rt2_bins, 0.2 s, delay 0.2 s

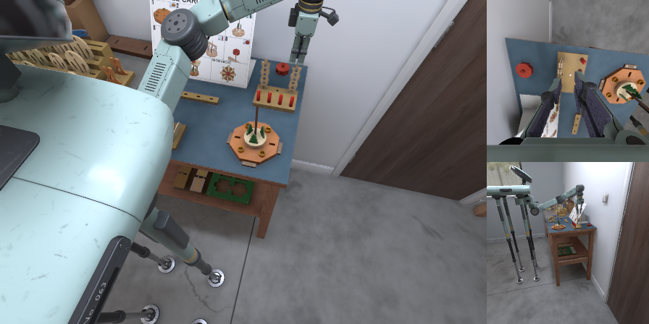R 721 -330 1041, -1 3 -100, -99 -10 0, 23. Base. Camera 11 -328 1541, 50 12 -86, 24 -97 0

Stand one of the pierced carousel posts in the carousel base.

0 131 127 122 127 128 126 206 128 128 128
